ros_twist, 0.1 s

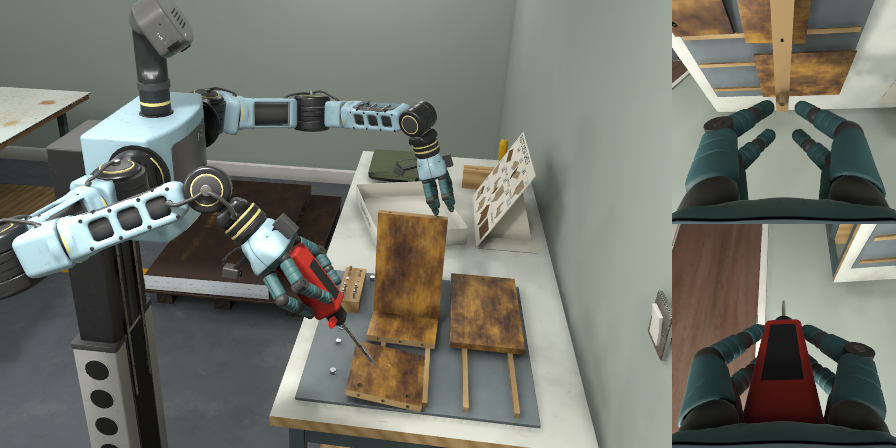R 462 -440 510, 74 -6 -67, 9 100 0, 35, tips 20 -26 129, 19 25 130, -19 25 130, -19 -25 130. L 650 239 360, 34 -2 -94, 6 100 0, 20, tips 18 19 131, 19 -18 131, -19 -18 131, -19 18 131. Base. Camera 596 -1281 1044, -12 89 -44, 99 14 1

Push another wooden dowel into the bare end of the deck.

right_twist: {linear: {x: 0.000, y: 0.000, z: 0.000}, angular: {x: 0.00, y: 0.00, z: 0.00}}
right_gripper: {position: 0.020}
right_thumb: {thumb_x: 0.000, thumb_y: 0.000, thumb_z: 0.000}
right_index: {index_x: 0.000, index_y: 0.000, index_z: 0.000}
right_middle: {middle_x: 0.000, middle_y: 0.000, middle_z: 0.000}
right_ring: {ring_x: 0.000, ring_y: 0.000, ring_z: 0.000}
left_twist: {linear: {x: -0.003, y: 0.003, z: -0.046}, angular: {x: 0.02, y: 0.20, z: 0.00}}
left_gripper: {position: 0.021}
left_thumb: {thumb_x: 0.000, thumb_y: 0.000, thumb_z: 0.000}
left_index: {index_x: 0.000, index_y: 0.000, index_z: 0.000}
left_middle: {middle_x: 0.000, middle_y: 0.000, middle_z: 0.000}
left_ring: {ring_x: 0.000, ring_y: 0.000, ring_z: 0.000}
cmd_vel: {linear: {x: 0.000, y: 0.000}, angular: {z: 0.00}}
